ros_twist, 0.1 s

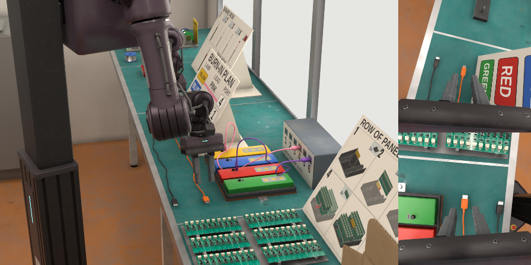R 278 -131 64, -8 -28 -96, -99 13 4, 28. L 431 394 76, 19 46 -86, 98 -18 12, 24. Base. Camera -511 -1534 917, 44 80 -41, 87 -49 -1

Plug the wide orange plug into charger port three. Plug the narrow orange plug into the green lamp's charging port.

right_twist: {linear: {x: 0.000, y: -0.019, z: -0.004}, angular: {x: -0.17, y: -0.12, z: -0.50}}
right_gripper: {position: 0.028}
left_twist: {linear: {x: 0.032, y: 0.041, z: -0.034}, angular: {x: 0.16, y: 0.29, z: -0.33}}
left_gripper: {position: 0.024}
cmd_vel: {linear: {x: 0.000, y: 0.000}, angular: {z: 0.00}}
